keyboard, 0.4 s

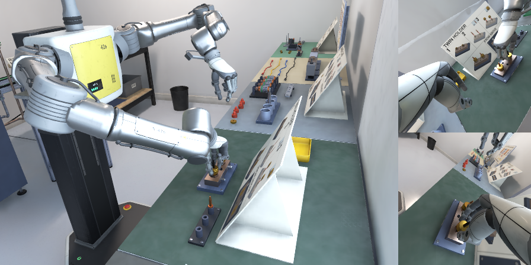R 10 523 795, 0 100 0, 49 0 87, 23, tips 15 30 135, 27 68 136, 7 70 136, -11 43 71. L 69 377 1054, 0 100 0, -72 0 69, 11, tips 15 -31 134, 16 -69 135, 7 -47 81, -10 -44 72. Base. Camera 589, -3 44 90, 100 7 0

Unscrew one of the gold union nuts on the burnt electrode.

R> r1 q8 x16 thumb 0 7 -3 index -2 -4 -2 middle -1 -5 -2 ring 0 0 -3 L> x1
